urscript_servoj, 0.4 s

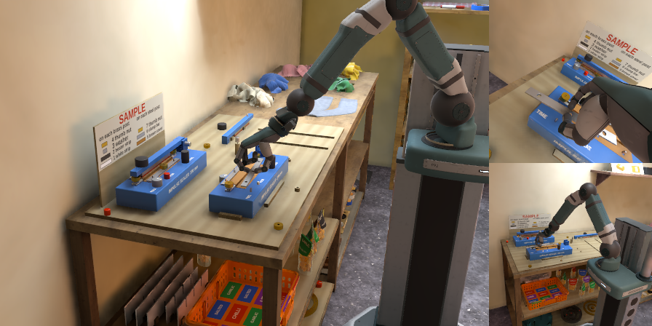R joints 66 28 116 -4 26, 312 -504 119, 28 1 -96, 5 -100 0, 4, tips 19 32 107, 20 58 108, 6 45 62. Torso joints 642. Base. Camera 1626 -99 701, -88 -29 -37, -31 95 1
servoj([1.1577, 0.4836, 2.0290, -0.0730, 0.4548])
rq_move(243)
set_thumb([0.019, 0.032, 0.107])
set_index([0.020, 0.058, 0.108])
set_middle([0.006, 0.045, 0.062])
set_torso([0.642])
set_base([0.000, 0.000, 0.0000])

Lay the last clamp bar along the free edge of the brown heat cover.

servoj([1.3003, 0.5311, 2.0358, -0.1090, 0.3670])
rq_move(255)
set_thumb([0.020, 0.043, 0.102])
set_index([0.021, 0.049, 0.103])
set_base([0.000, 0.000, 0.0003])
